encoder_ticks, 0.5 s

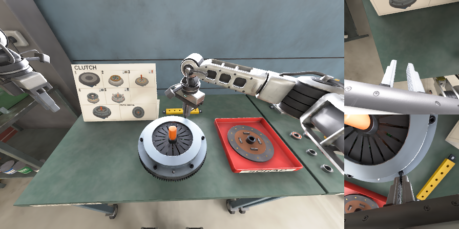R joints 82 21 -83 83 -98 93 -71, 486 -63 137, 0 0 -100, 73 68 0, 5. L joints 85 74 -72 95 -90 104 1, 419 419 232, 0 0 -100, -34 -94 1, 24. Torso joints 468. Base. Head 0 45. Camera 121 0 494, 71 0 -71, 0 -100 0
2981,2282,1100,2992,935,3104,1236,5,3021,2884,1234,3128,1027,3235,2061,24,468,0,0,2048,2049,2560

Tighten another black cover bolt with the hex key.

2969,2290,1115,3008,927,3110,1598,0,3021,2885,1234,3128,1027,3236,2061,24,468,0,0,2048,2049,2560
